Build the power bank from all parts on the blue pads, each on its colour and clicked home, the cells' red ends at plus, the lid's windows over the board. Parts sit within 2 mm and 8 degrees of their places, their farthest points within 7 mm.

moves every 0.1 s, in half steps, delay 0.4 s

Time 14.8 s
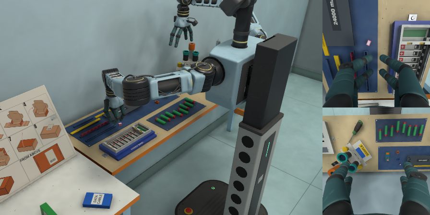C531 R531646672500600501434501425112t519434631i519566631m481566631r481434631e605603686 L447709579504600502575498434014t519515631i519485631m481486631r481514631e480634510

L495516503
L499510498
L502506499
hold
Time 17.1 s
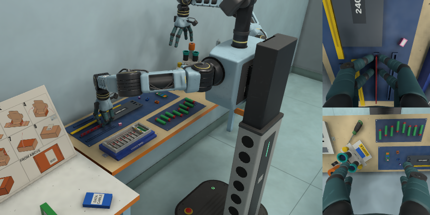C531 R531646672500600500434500425112t519434631i519566631m481566631r481434631e605603686 L439721586500600500575500434005t519510631i519489631m481489631r481512631e476638524

Lt500493497i500508496m500508496r500494497
Lt500490496i500514494m500513494r500490495
Lt500489495i500515493m500514493r500488494
L502494499
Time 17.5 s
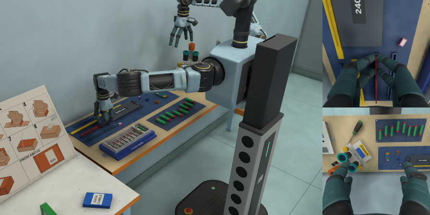C531 R531646672500600500434500425112t519434631i519566631m481566631r481434631e605603686 L439720586500600500575500434001t519508632i519491632m481491632r481508631e476638524

L502484499m500513494
L506460498
L513430494502500499500
L532412482503500498500
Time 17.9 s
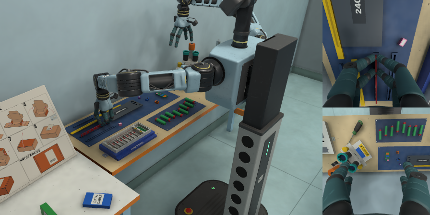C531 R531646672500600500434500425112t519434631i519566631m481566631r481434631e605603686 L439721586500600500575500434000t519506632i519492631m481492631r481507631e476638524

L556414465505500497500
L582434449507500493500
L599462439509500491500
L609484435509500489500
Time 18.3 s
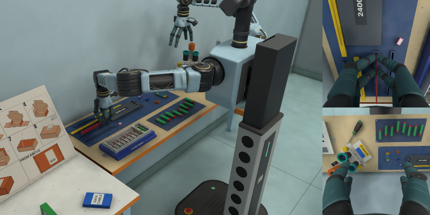C531 R531646672500600500434500425112t519434631i519566631m481566631r481434631e605603686 L439713585500600500575500434000t519506632i519492631m481493631r481507631e477635520

L612496433507498490500
L602504440507500490500
L583508451507500493500
L556512468
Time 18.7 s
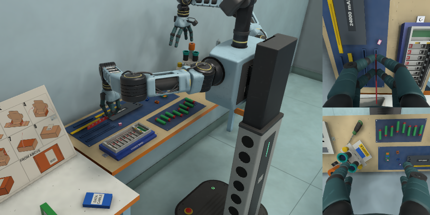C531 R531646672500600500434500425112t519434631i519566631m481566631r481434631e605603686 L452703577503600505575501434000t519506632i519492631m481493631r481507631e484635504

L530514484
L513514494
L504512499
L503508500499500498500
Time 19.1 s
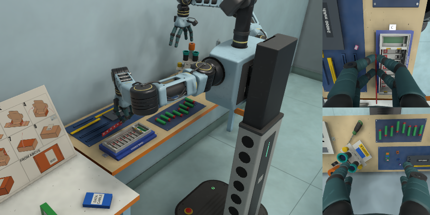C531 R531646672500600500434500425112t519434631i519566631m481566631r481434631e605603686 L469704567507599510575501434000t519506632i519492631m481493631r481507631e493637491

hold
hold
hold
L500508503502500499500
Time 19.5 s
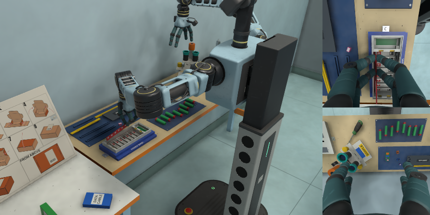C531 R531646672500600500434501425112t519434631i519566631m481566631r481434631e605603686 L470706567508599510575501434000t519506632i519492631m481493631r481507631e494638491

L499516506
L499524506
L500524503
L501518502500502500500
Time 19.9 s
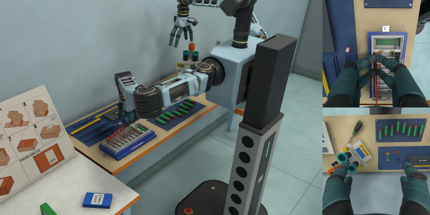C531 R531646672500600500434501425112t519434631i519566631m481566631r481434631e605603686 L470707567509599510575500434000t519506632i519492631m481493631r481507631e493638491

L503510500500504500500
L503504500500506500500
L502502499500506500500
L502502499500502500500
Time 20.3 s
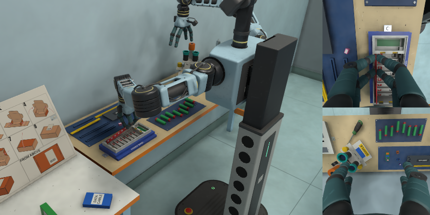C531 R531646672500600500434501425112t519434631i519566631m481566631r481434631e605603686 L470711567509599510575500434000t519506632i519492631m481493631r481507631e492638492

hold
L500500497501496502500
L500500497
L499500496
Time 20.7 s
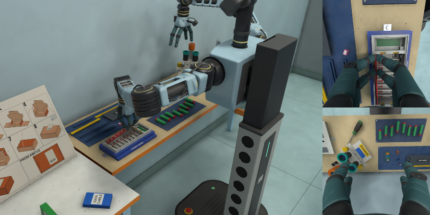C531 R531646672500600500434500425112t519434631i519566631m481566631r481434631e605603686 L470712567510599510573499432000t519506632i519492631m481493631r481508631e492638493

L498500497502500499500
L499500498
hold
hold
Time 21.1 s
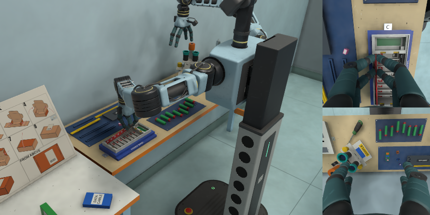C531 R531646672500600500434500425112t519434631i519566631m481566631r481434631e605603686 L470712567509599510574500433000t519506632i519492631m481493631r481507631e492638492

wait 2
L503494500
L504490502500502500500
L505488504
hold
L504494502
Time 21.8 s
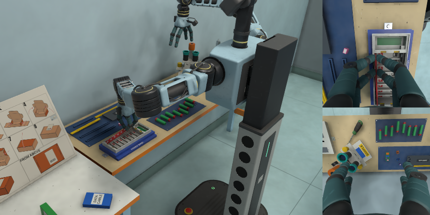C531 R531646672500600500434500425112t519434631i519566631m481566631r481434631e605603686 L469712567509599510574500433000t519506632i519492631m481493631r481507631e492638492

hold
hold
hold
L502500499
